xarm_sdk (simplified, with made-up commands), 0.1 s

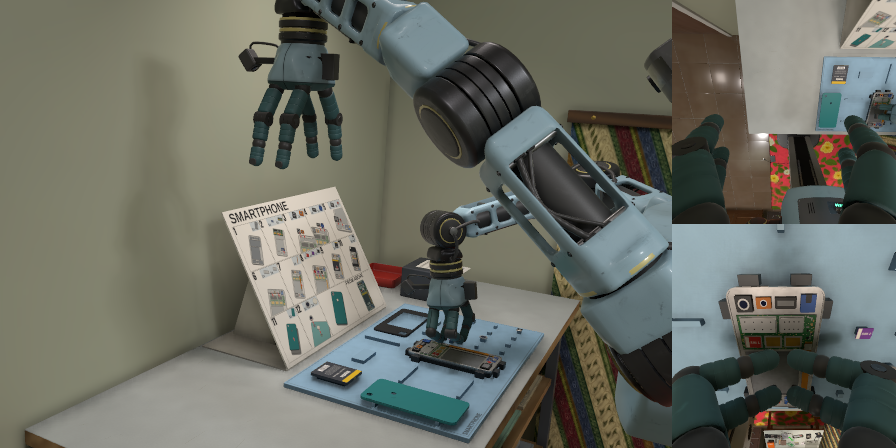R 426 -259 34, -17 0 -99, 0 -100 0, 5, tips 19 -11 108, 19 10 108, -19 10 108, -19 -10 109. L 522 153 410, 0 0 -100, 0 -100 0, 112, tips 19 66 131, 19 -66 131, -19 -66 131, -19 66 131. Base. Camera 80 869 497, 46 -86 -21, -88 -48 5
right.set_servo_cartesian([426.1, -258.7, 33.8, -179.9, 9.8, 0.0])
right.set_gripper_position(40)
right.move_thumb(18.5, -11.1, 108.4)
right.move_index(18.6, 10.4, 108.5)
right.move_middle(-18.6, 9.9, 108.4)
right.move_ring(-18.6, -10.0, 108.6)
left.set_servo_cartesian([521.6, 152.6, 410.5, -180.0, 0.1, 0.0])
left.set_gripper_position(850)
left.move_thumb(18.6, 66.1, 131.1)
left.move_index(18.6, -66.1, 131.0)
left.move_middle(-18.6, -66.1, 131.0)
left.move_ring(-18.6, 66.1, 131.0)
base.move(0.0, 0.0, 0.0)

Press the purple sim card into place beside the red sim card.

right.set_servo_cartesian([431.1, -314.8, 33.5, -180.0, 10.0, 0.0])
right.set_gripper_position(95)
right.move_thumb(18.5, -14.1, 108.9)
right.move_index(18.6, 14.3, 109.0)
right.move_middle(-18.6, 13.8, 108.7)
right.move_ring(-18.6, -14.2, 108.7)
left.set_servo_cartesian([522.0, 151.7, 410.3, -179.9, 0.2, 0.0])
base.move(0.2, 0.0, 0.0)
